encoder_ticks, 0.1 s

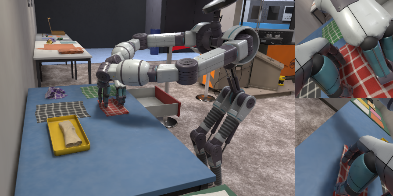R joints 109 35 -98 85 112 -49 -52, 772 -24 890, 6 0 -100, 1 100 0, 64, tips 21 16 153, 30 100 155, 6 100 155. L joints 101 19 -81 57 108 -65 -61, 870 -23 887, 1 0 -100, 1 100 0, 64, tips 21 -16 153, 30 -100 155, 6 -101 154. Torso joints 453. Base. Camera 1196 1431 1433, -37 -87 -33, -93 38 4
3292,2441,938,3011,3324,1488,1459,64,21,16,153,30,100,155,6,100,155,3202,2262,1130,2694,3276,1304,1351,64,21,-16,153,30,-100,155,6,-101,154,453,0,0,2048

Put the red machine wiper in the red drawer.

3286,2433,944,2989,3334,1476,1446,63,21,16,153,30,100,155,6,100,155,3198,2262,1131,2694,3274,1307,1348,64,21,-16,153,30,-100,155,6,-101,154,453,0,0,2048
